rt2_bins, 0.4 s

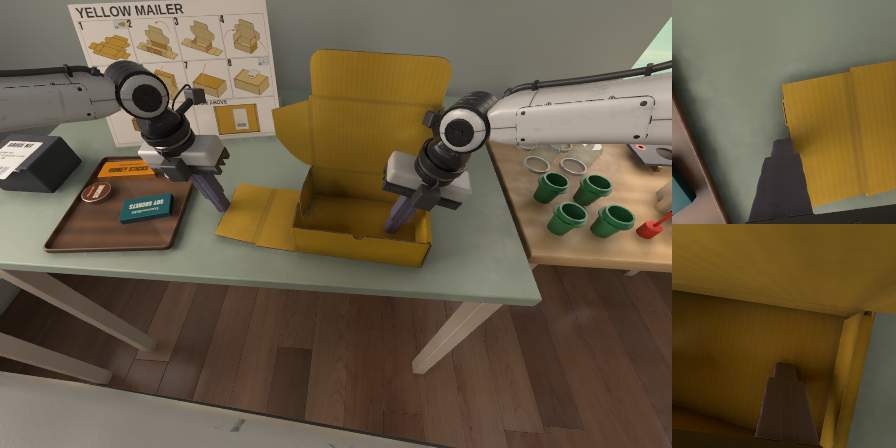R 509 -45 16, 7 24 -97, 1 -97 -24, 0. L 508 303 22, 9 -11 -99, -2 -99 11, 0. Base. Head 8 53. Camera 142 11 485, 60 9 -79, 15 -99 0

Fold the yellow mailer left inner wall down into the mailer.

0 128 128 128 128 128 128 255 127 125 135 67 123 140 254 128 128 128 128 128
